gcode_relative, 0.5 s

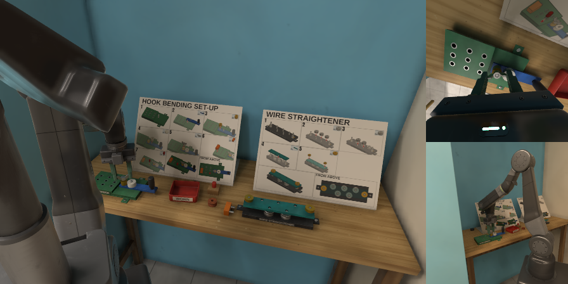R 438 -116 60, 0 0 -100, -21 -98 0, 41. Base. Camera -418 -97 659, 80 -35 -50, -39 -92 1

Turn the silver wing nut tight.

G91 G1 X0.0 Y0.0 Z0.0 A-0.1 B0.1 C-64.1 S31.1
